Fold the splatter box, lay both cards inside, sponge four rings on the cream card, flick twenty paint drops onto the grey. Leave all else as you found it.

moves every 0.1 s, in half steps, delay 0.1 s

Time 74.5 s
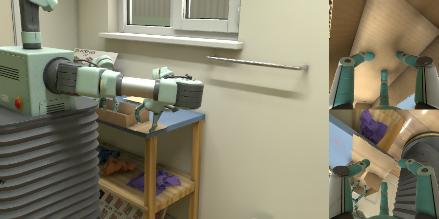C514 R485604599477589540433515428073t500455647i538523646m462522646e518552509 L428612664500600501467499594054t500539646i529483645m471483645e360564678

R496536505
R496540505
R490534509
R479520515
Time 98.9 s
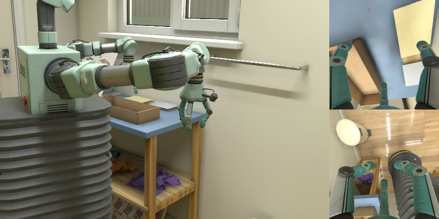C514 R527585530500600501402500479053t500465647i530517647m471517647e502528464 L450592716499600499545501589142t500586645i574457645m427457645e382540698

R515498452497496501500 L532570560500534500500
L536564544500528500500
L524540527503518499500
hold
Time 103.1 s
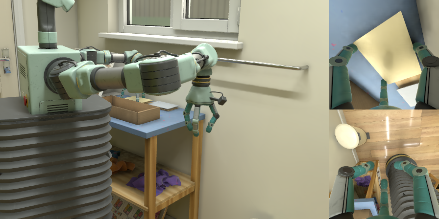C514 R530585520500600500403500476053t500465647i530517647m471517647e498529458 L457611733498600498564502576131t500577647i561463648m439463648e399547695

Lt500484503i493509501m506509501
Lt500485503i495510501m504510501
L498496499t500487502i496511501m503511501
L498482499
L498466499i497511501m502512501
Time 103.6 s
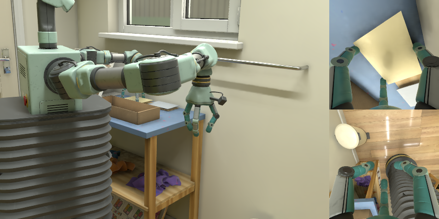C514 R530585520500600500403500476053t500465647i530517647m471517647e498529458 L457611733498600499565502576125t500577647i557464649m443464649e399547695

L500452485i490508501m510508501
L503448465
L507448434
L511448407i496507501m506509501
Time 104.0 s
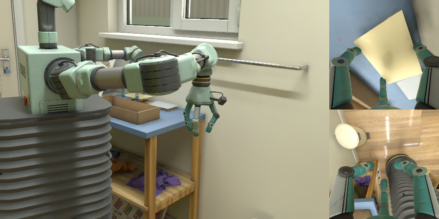C514 R530585520500600500403499476053t500465647i530517647m471517647e498529458 L458604730498600499564502576121t500578646i552465649m446464649e397544695

L513446391
L514444383i500508501m502510501
L510454377e493494502
L507466374i499510501m502511501
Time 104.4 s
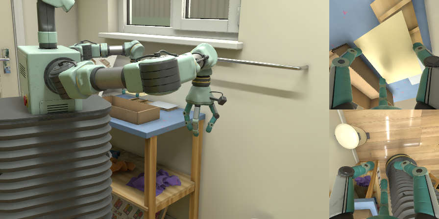C514 R530585520500600500403500476053t500465647i530517647m471517647e498529458 L460595713499600499565502576120t500577646i552465649m447464649e393540697

L502484370
L498494368498502499500
L496500367i500509500m501512501
L496502367
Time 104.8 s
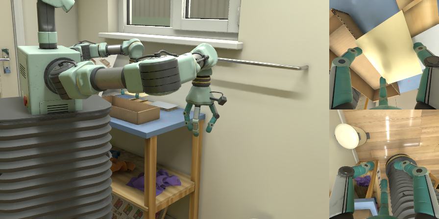C514 R530585520500600500403499476053t500465647i530517647m471517647e498529458 L461593691499600499565502576120t500578646i552466649m447465649e392541697

L496502367
L498500368
L497500370t500484504i502509501
L498500374497502501500
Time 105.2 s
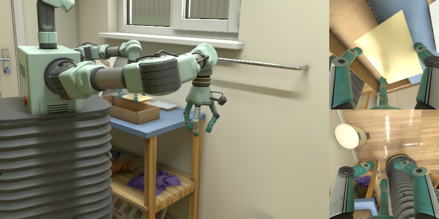C514 R530585520500600500403500476053t500465647i530517647m471517647e498529458 L461593669499600499565501576120t500579646i552466649m446466649e396543696

L497500393
L495500419i501509500m500512501
L496498451
hold
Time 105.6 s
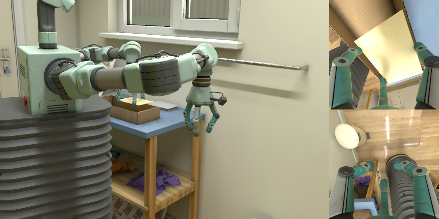C514 R530585520500600500403499476053t500465647i530517647m471517647e498529458 L461594652498600499566502575121t500579646i552467650m446466649e404545693

Li503509500
L498498499
hold
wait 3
L497498501
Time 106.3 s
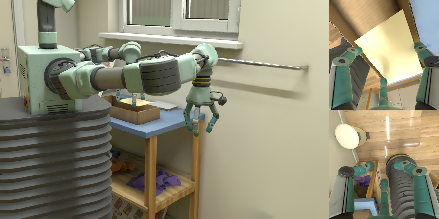C514 R530585520500600500403500476053t500465647i530517647m471517647e498529458 L461594650498600498566503575121t500580646i553467649m446466649e406546693

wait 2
L497516503
L499536504
L499554504
L499562502501498498500t499482504m500510500
L499558502
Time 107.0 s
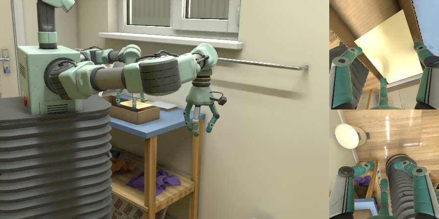C514 R530585520500600500403500476053t500465647i530517647m471517647e498529458 L461598651498600498566503575121t500580646i553467649m446466649e405549693

L497550501
L497542501
L497534501
L497522501
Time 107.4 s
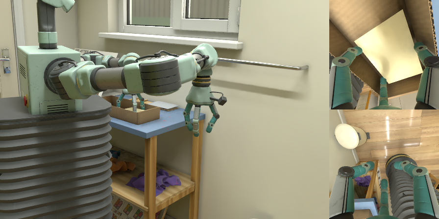C514 R530585520500600500403499476053t500465647i530517647m471517647e498529458 L461608651499600498565502576121t500580646i553467649m446466649e404554693

hold
L498502499
hold
hold
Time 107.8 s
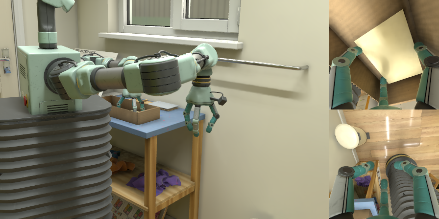C514 R530585520500600500403500476053t500465647i530517647m471517647e498529458 L461611651499600498565502576121t500580646i553467649m446466649e404556693

hold
Lt500491503i501503500m501504500
Lt500501500i500500501m500500501
Lt500501500i501499500m498499500
Lt500502499i503499500m497499500
Lt500503500i504499500m496499500
Lt500504500i511496500m490496500
Li513495498m488495498
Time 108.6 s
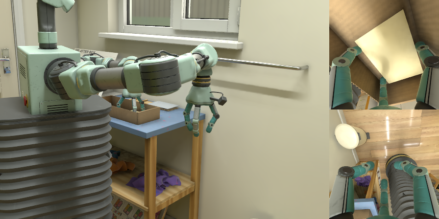C514 R530585520500600500403500476053t500465647i530517647m471517647e498529458 L461611651499600498565502576127t500583645i555465650m444464649e404556692

L497498501t500500501i511495498m490496498
Lt500498501i507497498m494498498
Lt500497501i504498498m496499499
L498486499i503499499
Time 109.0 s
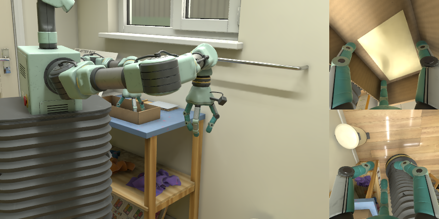C514 R530585520500600500403500476053t500465647i530517647m471517647e498529458 L461611651499600498565502576142t500585646i568460648m432460648e404556693

L498466499m498500499
L496438499
L495414496
L497406501
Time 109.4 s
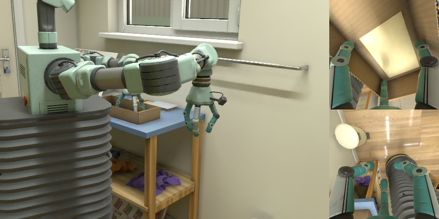C514 R530585520500600500403499476053t500465647i530517647m471517647e498529458 L461607651499600498565502576142t500582647i571459647m430459647e404554693

L505412510
L518438531
L536468557
L551492582
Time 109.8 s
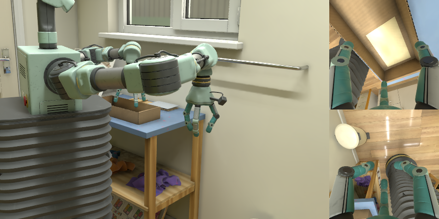C514 R530585520500600500403500476053t500465647i530517647m471517647e498529458 L462593653499600498565502576142t500582647i571459647m429459647e405545693

L561500601502498501500
L566500610
L570498611
L569500613
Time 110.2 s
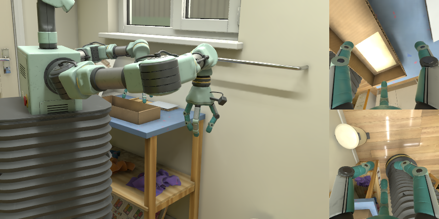C514 R530585520500600500403500476053t500465647i530517647m471517647e498530458 L472592668498600498565502576142t500582647i571459647m429459647e407542692

L569508613501498498500
L563526608
L556554597
L545568582
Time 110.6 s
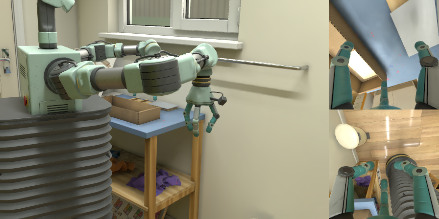C514 R530585520500600500403500476053t500465647i530517647m471517647e498529458 L484593686498600498564503577142t500582647i571459647m429459647e414540689

L533566563503498499500
L520546542
L509526521
hold
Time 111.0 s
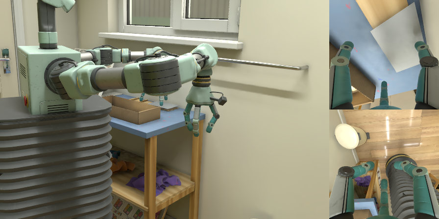C514 R530585520500600500403499476053t500465647i530517647m471517647e497530458 L490604698498600498563503577142t500582647i571459647m429459647e422545685

hold
hold
L497506501t500503498i503498498m496498498
L499514502
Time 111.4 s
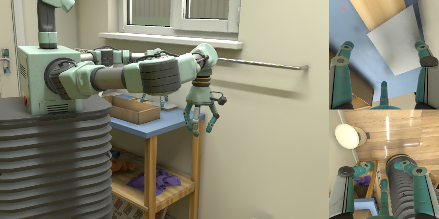C514 R530585520500600500403500476053t500465647i530517647m471517647e497529458 L491605699499600499563502577142t500583647i571459647m429459646e422546684

L499520502t500503498i503498498m497498498
L498522499
L493514495
L489506489
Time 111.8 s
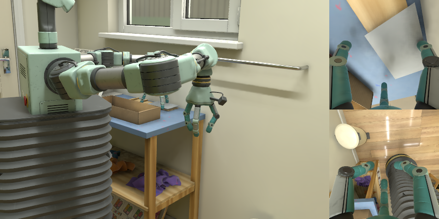C514 R530585520500600500403499476053t500465647i530517647m471517647e497530458 L491609699499600499563502577142t500586644i574457645m426457645e423547684

L486500486
L484500485
L485500483
L486500486t500498501
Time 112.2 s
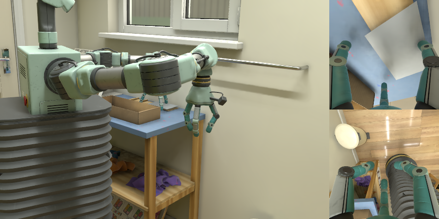C514 R530585520500600500403500476053t500465647i530517647m471517647e497530458 L490609697499600499563501577142t500587644i575457645m426457644e420548685

L489498489
hold
L496488499t500497501
L500478504
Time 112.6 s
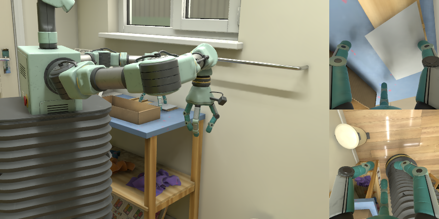C514 R530585520500600500403500476053t500465647i530517647m471517647e497530458 L488609696499600499563501577142t500587644i575457645m426457644e419548687

L511478517
L521486528t500501500
L525498534t500501500
L524506531
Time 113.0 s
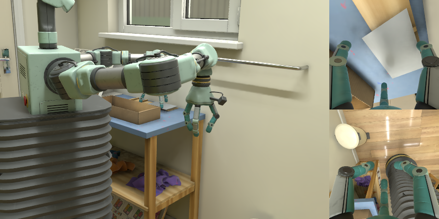C514 R530585520500600500403500476053t500465647i530517647m471517647e497529458 L491607699499600499563502577142t500585645i575457645m426457644e421546685

L514514518
L504520506
L496518500
hold
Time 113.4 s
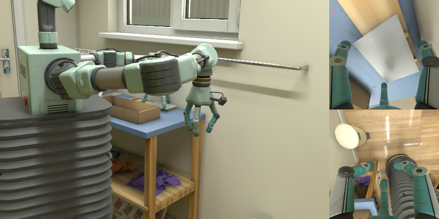C514 R530585520500600500403499476053t500465647i530517647m471517647e497529458 L493610702498600498563502577142t500586645i575457645m426457644e426547682

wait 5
L496498499
hold
hold
L496500499t500490502i490506502m507504502
Lt500486502i487508502m510506502
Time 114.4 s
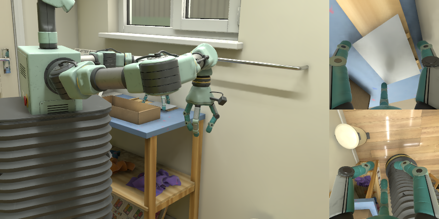C514 R530585520500600500403500476053t500465647i530517647m471517647e497530458 L493611702499600499563502577142t500586645i575457645m426457644e426548682

L496502499i490506501m508505502
Lt500495501m507504501
Lt500503501i502500500m506504501
hold
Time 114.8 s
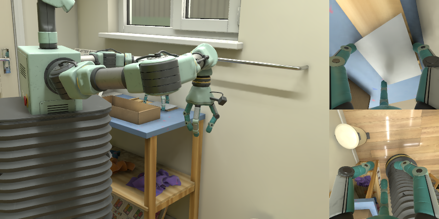C514 R530585520500600500403499476053t500465647i530517647m471517647e497530458 L493611702499600499563502577136t500576646i564462646m433461646e426549682

L496498499m505504501
Lt500497501i496502501m502502501
Lt500491502i490506503m507504502
Lt500486503i484509503m512508502
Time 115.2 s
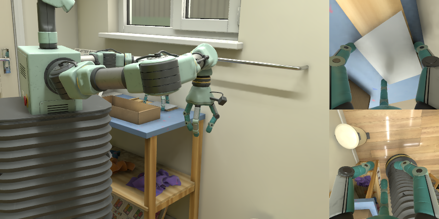C514 R530585520500600500403499476053t500465647i530517647m471517647e497530458 L493611702499600499563502577136t500580647i566462646m438464647e426549682

Lt500485503i485510503m515510503
L498494499t500485503i488510502m513511502
L500478500i493510501m509511501
L498462499i496511501m505511501
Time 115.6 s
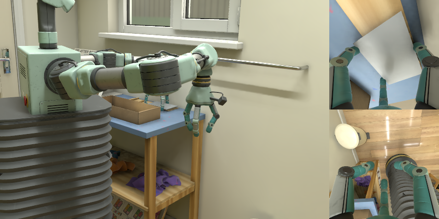C514 R530585520500600500403500476053t500465647i530517647m471517647e497530458 L493611702499600499563502577123t500577647i556464648m446465648e426549682

L481448495i499510500m503512500
L458442488t500485503i492509501m508509501
L424436481e423478549
L401430474
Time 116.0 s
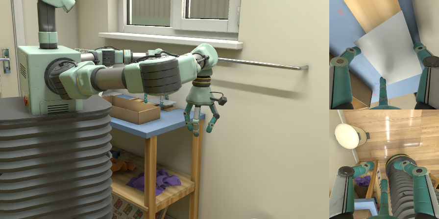C514 R531585520500600500403499476053t500465647i530517647m471517647e497530458 L491604701499600499563502577121t500578647i554465648m448465648e423545684

L382436467
L372450460
L368472453
L366490447497502501500
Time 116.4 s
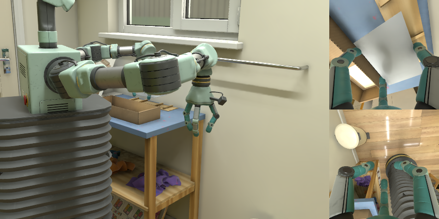C514 R530585520500600500403499476053t500465647i530517647m471517647e497529458 L474594696499600499563501577118t500578647i552465649m450465648e404541693

L365500445
L365502445
L365502445499502502500
L370502447499504502500
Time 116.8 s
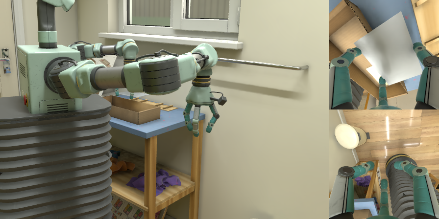C514 R530585520500600500403499476053t500465647i530517647m471517647e498529458 L452593687499600499564501577119t500578647i552465649m450465648e383542698

L387502454
L413502464
L447500477
hold
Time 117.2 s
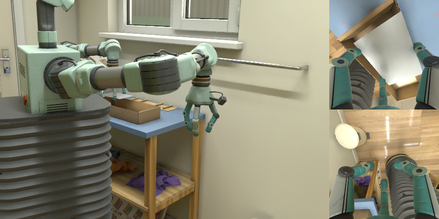C514 R530584520500600500403500476053t500465647i530517647m471517647e498529458 L433594679499600499565501576119t500578647i552465649m450465648e366543698

hold
hold
Li495510501m504510501
hold
L498506499
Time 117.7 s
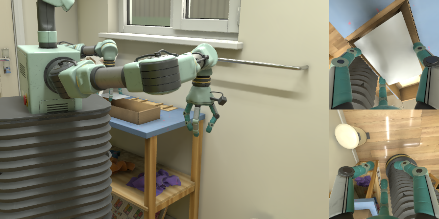C514 R530585520500600500403499476053t500465647i530517647m471517647e498529458 L430594678499600499565502576119t500578647i552465649m450465649e363543698

L498524499
L498544499
L498560499500498500500
L499560502
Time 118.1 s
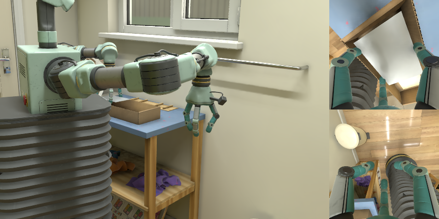C514 R530585520500600500403500476053t500465647i530517647m471517647e498529458 L430599678498600499565502576119t500578647i552465649m450465649e363544698

L499554502
L500544500
L498538499
L498528499
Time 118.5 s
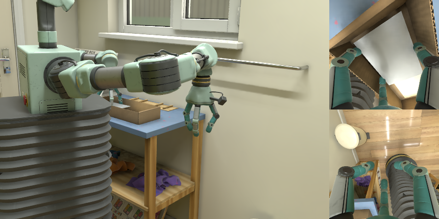C514 R530585520500600500403500476053t500465647i530517647m471517647e498529458 L430608678498600499565502576119t500578647i552465649m450465649e363548698

L498516499
Li495511501
hold
hold
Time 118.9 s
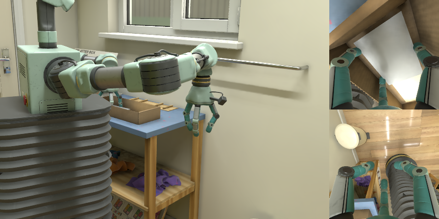C514 R530585520500600500403500476053t500465647i530517647m471517647e498529458 L430611678498600499565502576119t500578647i552465649m450465649e363550698

hold
hold
L500498500
hold
hold
L500496500
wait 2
Lt500486503i495507501m504506501
Lt500490503i501503501m498503501
Lt500497502i509499500m489497500
Lt500502501i515495499m483494499
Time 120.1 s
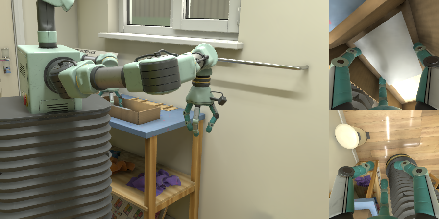C514 R530585520500600500403500476053t500465647i530517647m471517647e498529458 L430611678499600499565502576120t500578647i552464649m449465649e363550698

Lt500503500i513497498m486496498
Li511497498m488497498
Lt500503499i507499498
Lt500502499m496500499
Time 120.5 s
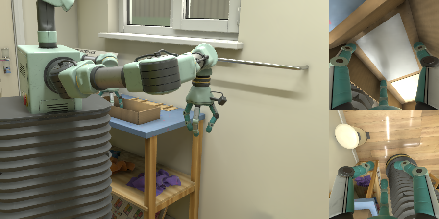C514 R530585520500600500403500476053t500465647i530517647m471517647e498529458 L430611678499600499565502576142t500580647i567460648m433459648e363550698

hold
L498488499t500489500i493504500m507505500
L498468499t500487500i489506500m510506500
L498442499t500488500i490506500m509505500
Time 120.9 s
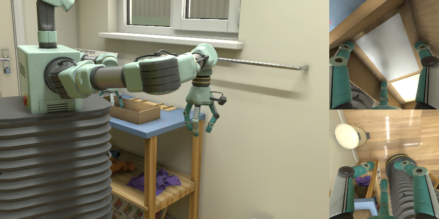C514 R530585520500600500403500476053t500465647i530517647m471517647e498529458 L430611678499600499565502576142t500580647i570460647m431460647e363550698

L499418497t500492499i491505499m509505499
L499410497t500494500i490505500m509505500
L499416497t500495500i490506500m509505500
L498438499t500495500i489506500m510506500
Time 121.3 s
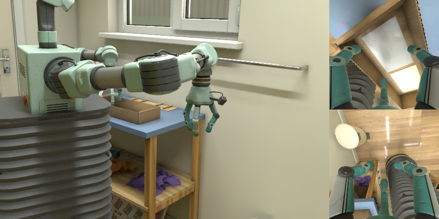C514 R530585520500600500403500476053t500465647i530517647m471517647e498529458 L430599678499600499565502576114t500565646i556468646m444468647e363546698

L498464499t500494500i490506500m509506500
Lt500492500i490506500m509506500
Lt500492500i489506497m510506499
Lt500492500i495503500m510505496
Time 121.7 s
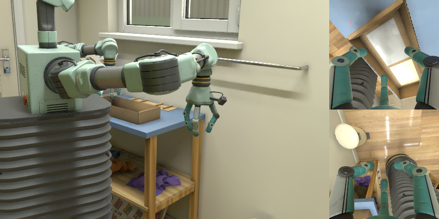C514 R530585520500600500403500476053t500465647i530517647m471517647e498529458 L430592678499600499565502576092t500558647i544475647m455474647e364543698

Lt500492500i496502498m505502500
Lt500492500i498501498m504502497
Lt500494498i498501499m502501499
Lt500497500i494504498m507504497 B500500501
